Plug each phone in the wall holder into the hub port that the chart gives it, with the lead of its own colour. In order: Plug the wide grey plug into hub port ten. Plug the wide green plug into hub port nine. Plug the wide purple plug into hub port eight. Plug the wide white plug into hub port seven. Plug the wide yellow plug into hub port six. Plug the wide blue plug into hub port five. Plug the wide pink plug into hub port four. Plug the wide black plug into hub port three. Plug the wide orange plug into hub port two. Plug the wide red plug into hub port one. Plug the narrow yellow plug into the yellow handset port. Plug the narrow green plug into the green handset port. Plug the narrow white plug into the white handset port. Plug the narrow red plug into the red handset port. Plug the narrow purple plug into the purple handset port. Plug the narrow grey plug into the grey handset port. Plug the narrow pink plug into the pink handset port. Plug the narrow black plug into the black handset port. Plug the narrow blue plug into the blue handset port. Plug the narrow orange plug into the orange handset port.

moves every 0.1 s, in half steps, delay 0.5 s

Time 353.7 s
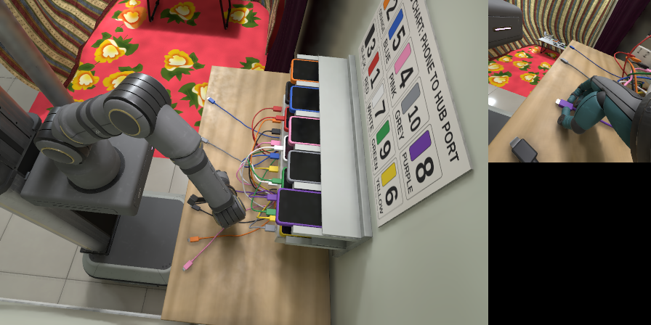C563 R482709335460591513527498596003t515527590i515549591m505537560e457606327

R500484500
R500492500
hold
hold
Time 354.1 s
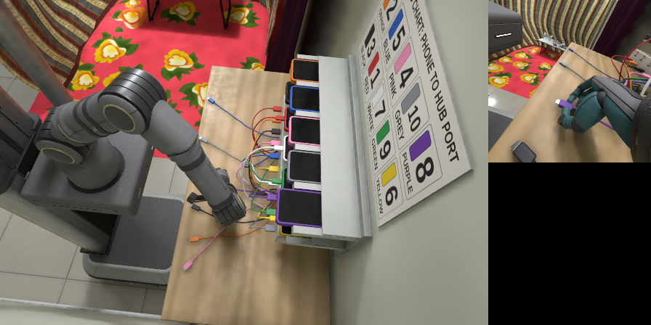C563 R482706335460591513527498596003t515527590i516549592m505537557e456604328

hold
R503476497
R510450491502502501500
R520418479509514503500
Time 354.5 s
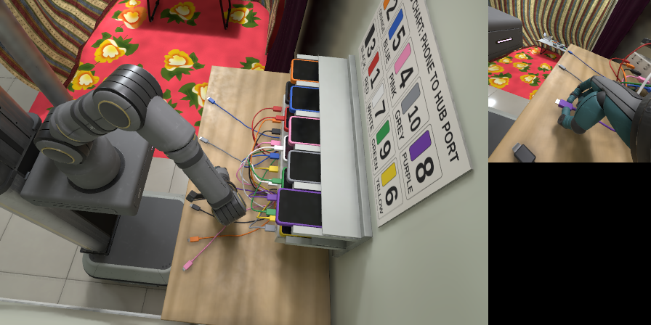C563 R482703335460591513527498596003t515527590i516549592m505537555e454602328

R530398468518530508500
R540390459528546512500
R544392452533554514500t501504499i500496498m500501499
R547404451536560512500i500495498
R547418451538562511500t501505498i500495497m500501498
R547432455540564507500t501506498i501494497
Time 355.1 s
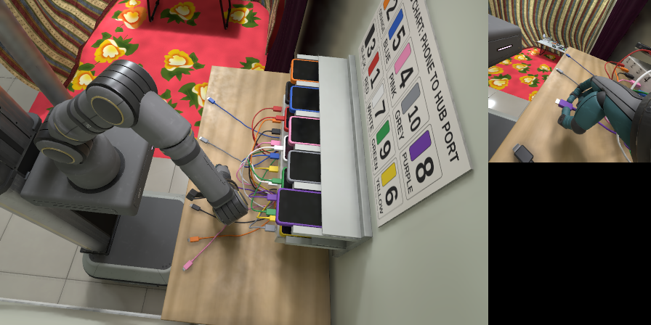C563 R483697334460590515528496596003t515527590i516549592m505537555e452600328

R546446459539566503500t501507497i501493496
R543458462538566500500
R542468464536568500500t501508497i501492496
R541476468533568497500
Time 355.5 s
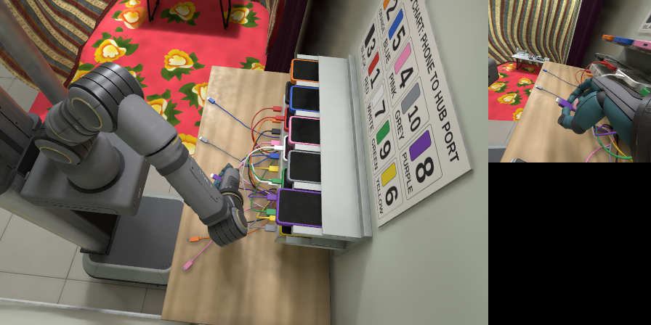C563 R490679328462583541554484583004t515527590i515549592m505538555e448597323

R540482469529568495500
R539488473526570492500
R538494475522572493500
R537498479517572493500
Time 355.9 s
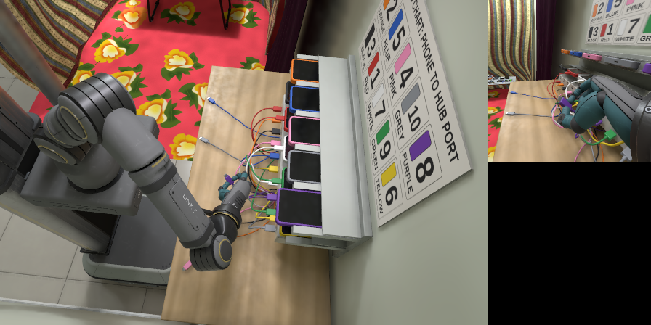C563 R498669321481570569580471552004t516527590i515548592m505538553e446597318

R538500481512574496500
R537502483509574499500
R537504485506574502500
R534504486502574505500
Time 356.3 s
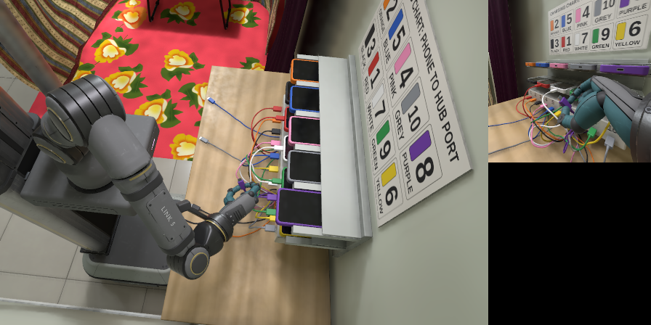C563 R506665317512556582592462512004t516527590i515548592m505538553e443595317

R534504488499574510500
R530502491499572515500
R528500493500568519500
R522500493501564522500
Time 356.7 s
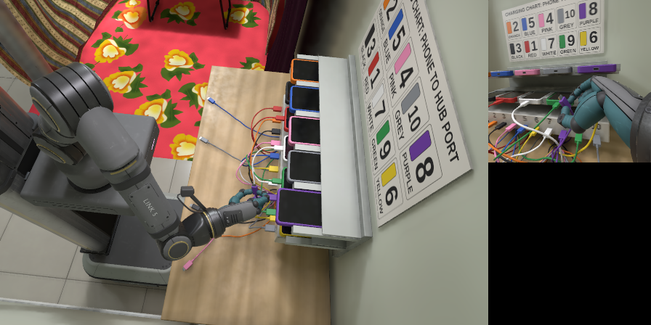C563 R513664313547549573587460471004t516527590i515548592m505538553e438592319

R519498494501558522500
R514496496503552522500
R512492496504548520500
R508490496505544521500
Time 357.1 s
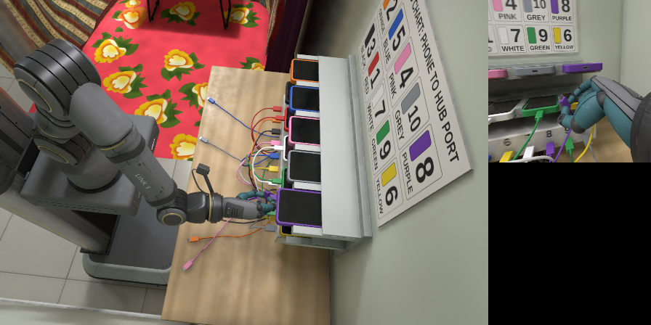C563 R520665310571551549569464437003t516527590i515548592m505538553e434587326

R504490493508542520500
R500490494508540520500
R496488492511538518500
R492484491511538518500
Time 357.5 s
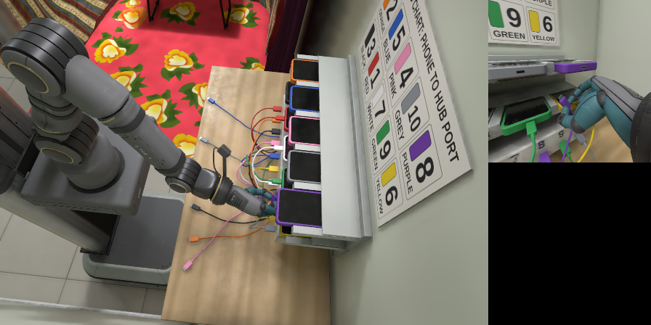C563 R523665307577559523547471417003t516527590i515548592m505538553e429585332

R487482489512540519500t500507497i501494497
R477476486514542520500t500508496i501493496
R467470484517544523500t501508496
R451458481522546522500
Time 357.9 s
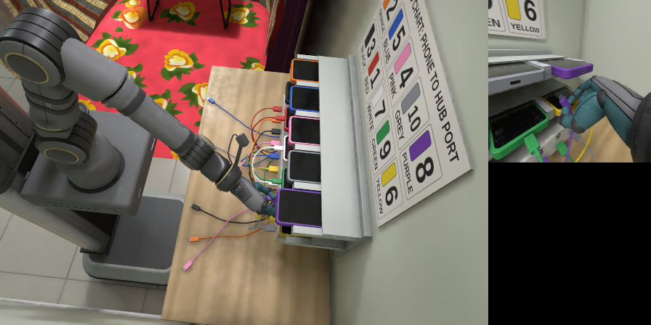C563 R524664306574567507528479406003t516527590i515548592m505538553e427584336

R444448479523544520500
R459448477516532514500
R482456479509518510500
R499472485
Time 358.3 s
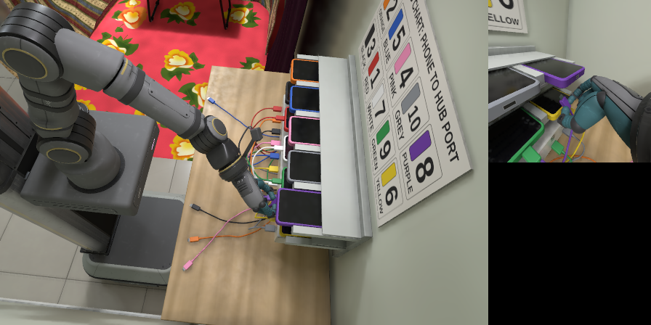C563 R522661304567574496508487401003t516527590i515548592m505538553e425583337

Rt500506498i501495498m500500499
Rt500504499i501497499
Rm500500501
hold
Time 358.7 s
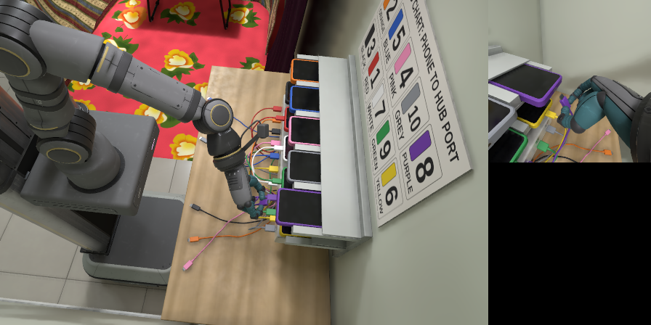C563 R513654301557581490485499401003t516527590i515548592m505538553e419582337

hold
hold
hold
R488502504500496500500
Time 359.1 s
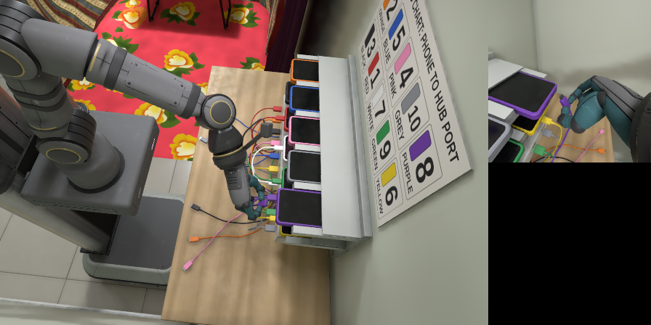C563 R513650299555583490482500402004t516527591i515548592m505538552e418582336

R480506510498492499500
R490520516493476496500
R513536517487460494500
R532546517484450492500
R540550518484446490500t500504498i500496498m500499501
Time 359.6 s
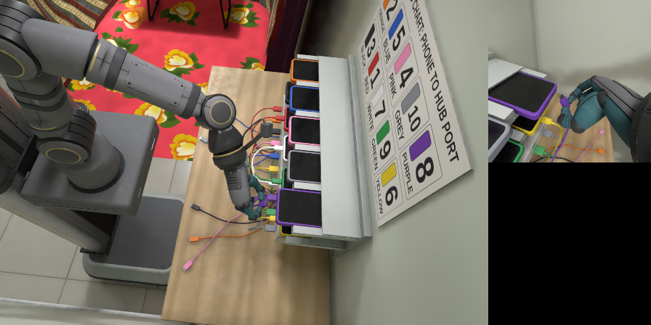C563 R513650299555583490482500402004t516527591i516548592m505538554e418582336

R535544516486450491500t500505497i500495497m500499500
R526538515490456492500t500506497i501494497m500500499
R518530510492462493500t500507497
R512524508494464494500t500508497i501493496
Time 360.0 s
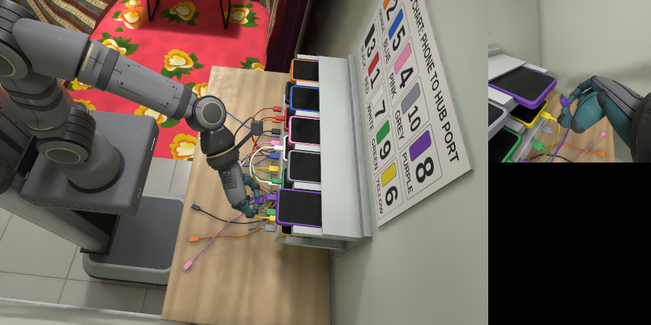C563 R512653301558581493493497400004t516527591i516548592m505538554e415581336

R508520507494468492500t501507497
R504516506494468494500t500504498i500496498
R502514507494470494500
R501512504494470494500m500500501
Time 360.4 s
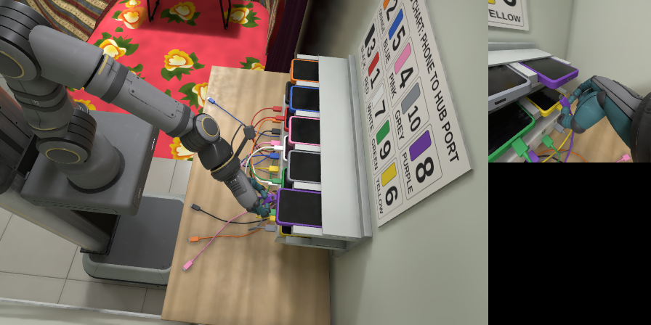C563 R518660304562578503521487403003t516527590i515548592m505537554e419582336

R498512506494470492500
R498510506496468492500
R494512506496464492500
R492510506496462492500
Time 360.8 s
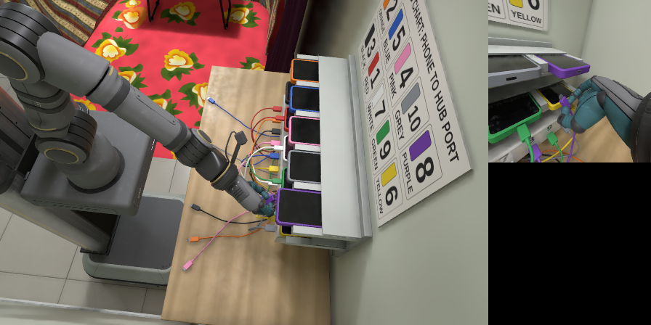C563 R520664306564576512538483409004t516527591i515548592m505538553e421582335

R487512506497458490500
R482510509497454490500
R473510510497448490500
R467510510496442492500t501505498i501496498
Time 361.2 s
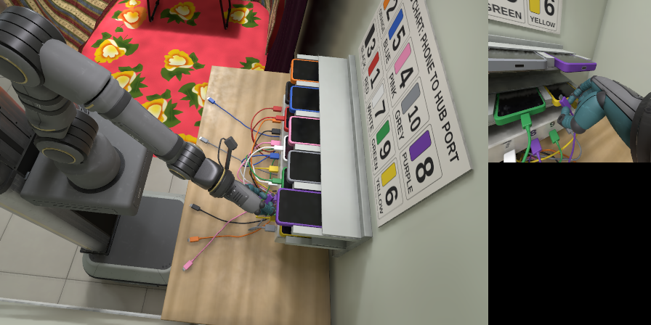C563 R519666307564574520552478418004t516527590i515548592m505538554e422583334

R458510511496438492500t501506498i501495497
R452510511496434494500i501494497m500500499
R444510515497432497500t501507497
R439510517496432501500t501508496i502493496
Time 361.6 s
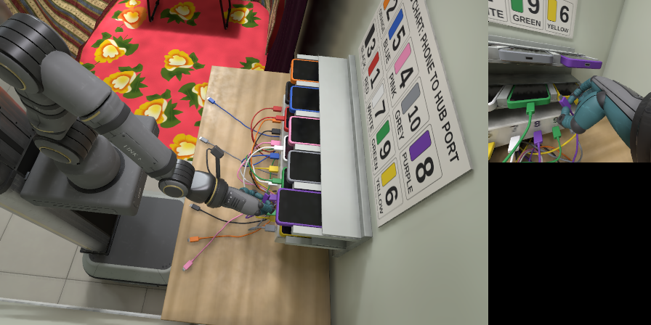C563 R517667309562572533568473432004t516527590i515548592m505538554e424583331

R432514519492432506500
R427516521489434509500
R426522525483436511500i500492496
R426528532480438514500
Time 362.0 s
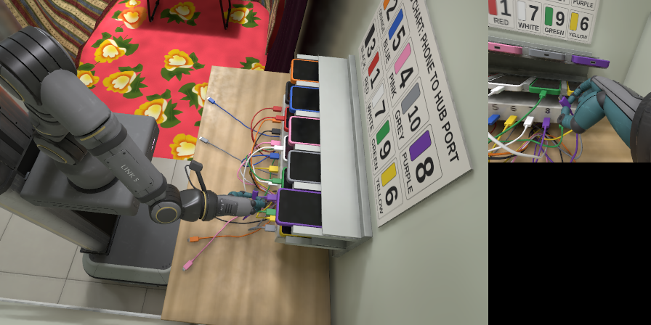C563 R511669311551570550585468459003t516527590i515548592m505538554e427585326

R428540538475440517500
R434554545470442519500
R447570549466446518500
R461586552467452516500
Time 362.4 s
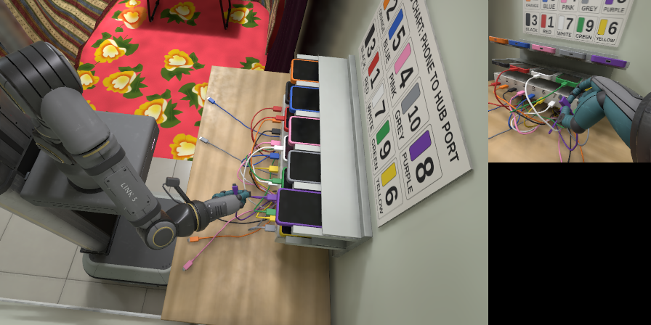C563 R499671315528573562595468495003t516527590i517548592m505538553e429586322

R480598552470460513500
R494604549475468511500
R503602539483480507500
R507594530
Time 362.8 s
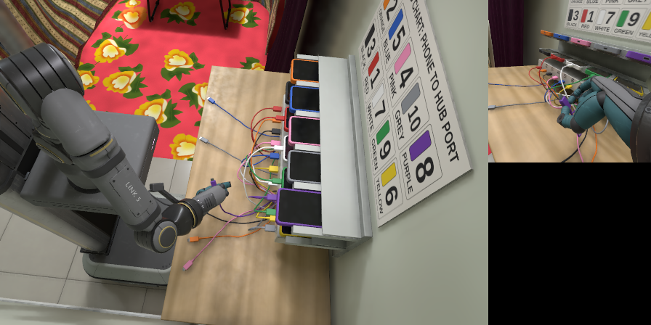C563 R486677321500582557593479530003t516527590i515548592m505538553e430587322

R506576519
R505556510
R503534503
R502516501t500506498i501495497
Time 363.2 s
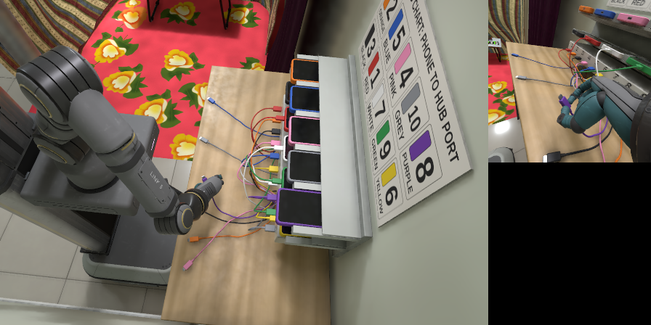C563 R481693329480589540584494554003t517527590i515548592m505538553e437590323

Rt499503499i500497498
Rt499505499i501496498
Rt499504499
Rm500500501
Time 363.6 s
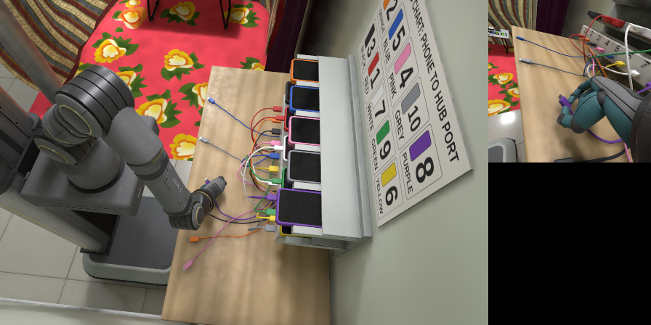C563 R482707333477590536581498558003t517527590i515548592m505538553e446596321

hold
hold
Rt500502499i500498499
Rt501500500i500499500m500500499
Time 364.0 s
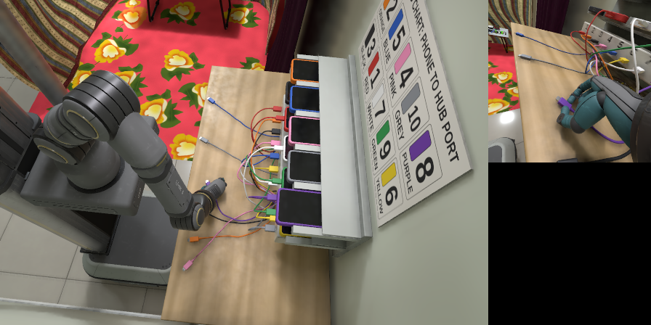C563 R482709334477591536581498558004t517527590i515548592m505538553e447598320

Rt500499500i500501500
Rt500498500i500502500
Rt499498500i500503500
Rt500497500i500503499
Rt498496500i499506500m500499504
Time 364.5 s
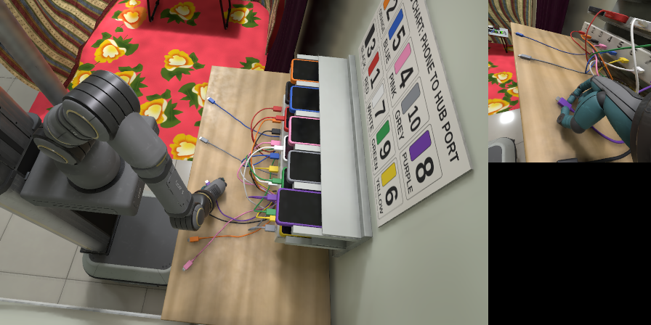C563 R482709334477591536581498558004t516527591i515548592m505538554e447598320

Rt498498500m500499506
Rt498500500m500498506
Rm500500505
Rm500500504
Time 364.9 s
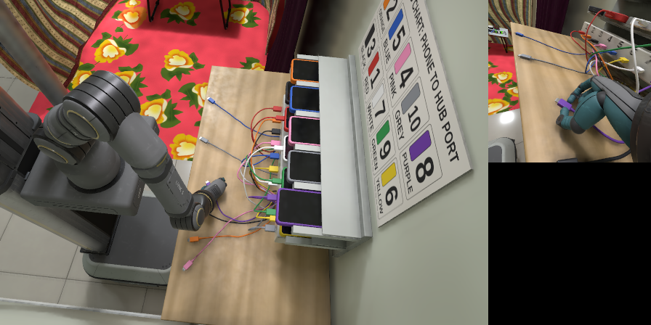C563 R482709334477591536581498558007t516524591i515551592m505538553e447598320

hold
R500496500
R500492500
R500486500
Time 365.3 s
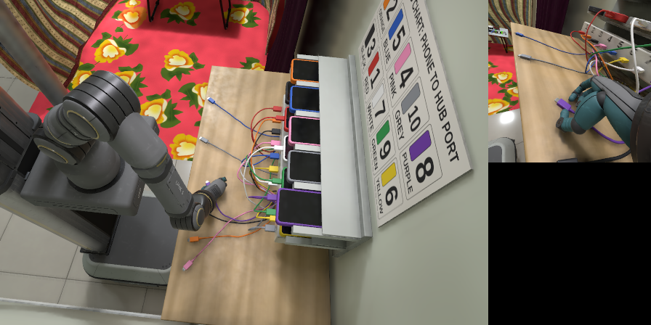C563 R482709334477591536581498558011t515522591i514556592m505536559e447598320

R501480498
R501468492
R502454482
R502456475
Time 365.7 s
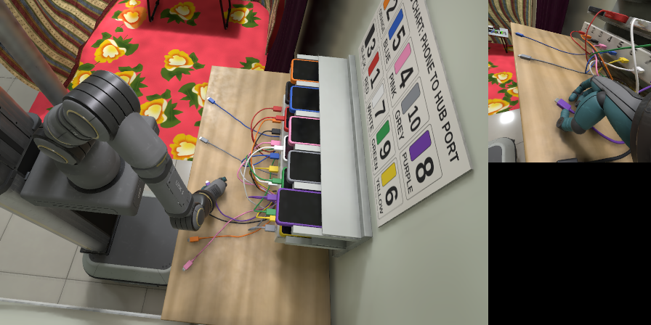C563 R482709334477591536581498558011t514523591i514556592m505536562e447598320

R502480475
R502500482
hold
hold
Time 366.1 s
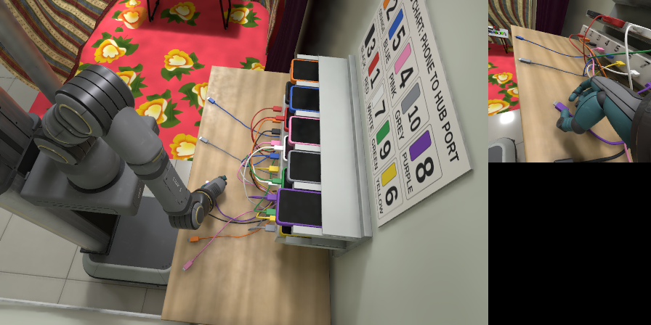C563 R482705333477591536581498558011t514523591i514556592m505536562e445596321

R501502498
hold
hold
hold
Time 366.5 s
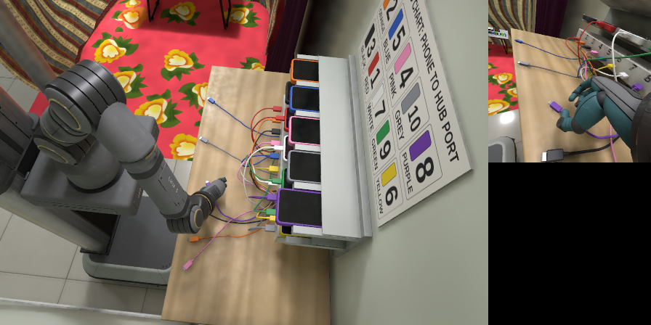C563 R482702329477591536581498558011t514523591i514556592m505536562e443594321

R497504509500510500500
R495508520500520500500
R494514523500532500500
R493520521500536500500
R494526513500528500500
R495530509500518500500
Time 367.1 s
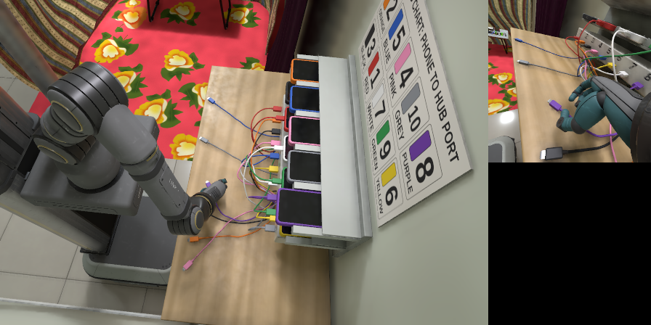C563 R482702329477591536581498558011t514523591i514556592m505536562e443594321

R499530504
R499524502500504500500
hold
R500506500
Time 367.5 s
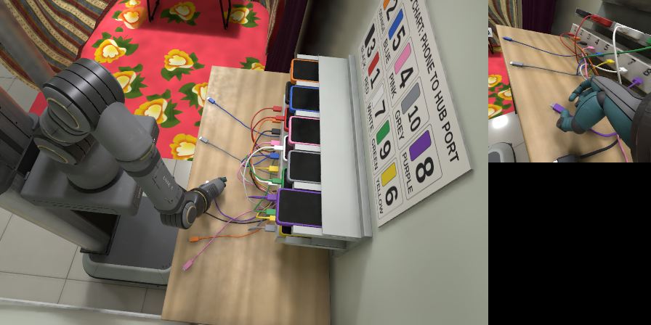C563 R482704332483591539589498546011t514523591i514556592m505536562e442593322

hold
hold
hold
Rt500504500i501495500
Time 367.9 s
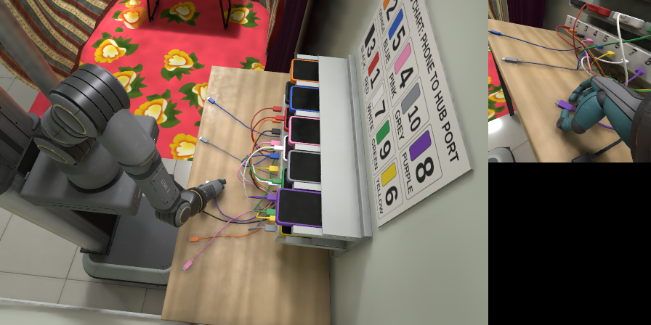C563 R481709334486591540592498538011t514523591i514556592m505536562e444595320

hold
Ri501495500
R501500503i500495500
R502494501t499502501i500495500
R500488500i500495500
R500482500t499500499i500498498
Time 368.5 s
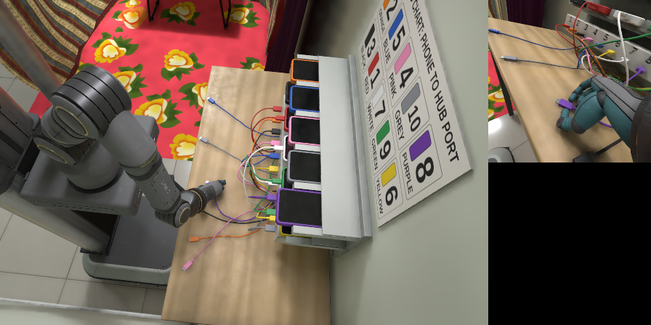C563 R481709334486591540592498538009t515524590i515554592m505536562e445595320

R500478500t501503497i501496497m500500498
R500474500t501504497m500500497
R500474500t501502499i501499499
R501478498t500503499i500497499m500500497
